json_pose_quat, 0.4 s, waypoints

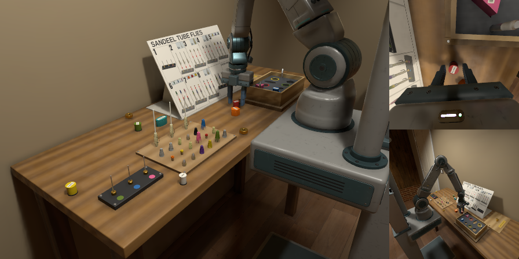R 417 -152 26, 0 -1 -100, -99 -10 0, 41. Base. Camera -131 835 480, 54 -71 -46, -80 -60 -3
{"arm": {"position": [0.417, -0.152, 0.026], "rotation": [0.001, 0.743, -0.669, 0.004], "gripper": 0.041}, "base": [0.000, 0.000, 0.000]}

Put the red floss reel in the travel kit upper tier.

{"arm": {"gripper": 0.001}}
